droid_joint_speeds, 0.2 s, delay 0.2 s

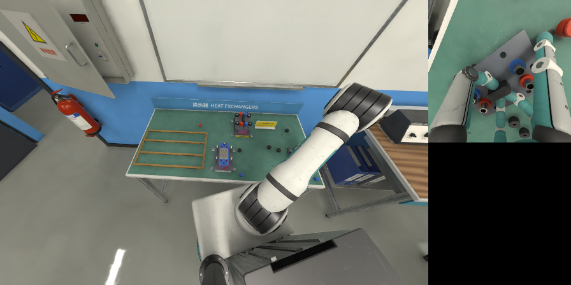R joints 64 44 104 1 32 -120, 293 -468 13, 1 0 -100, 57 82 1, 15, tips 0 -16 133, 97 -31 142, 7 13 132, -7 13 133, -96 -31 142. Torso joints 692. Base. Camera 11 164 829, 56 -16 -82, -27 -96 0

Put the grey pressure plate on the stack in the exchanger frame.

[0.00, -0.12, 0.02, 0.00, 0.09, 0.00, 1.00, 0.000, 0.000, 0.000, 0.000, 0.000, 0.000, 0.005, -0.001, -0.004, -0.005, -0.003, -0.004, 0.010, 0.004, 0.004, 0.000, 0.000, 0.000, 0.00]
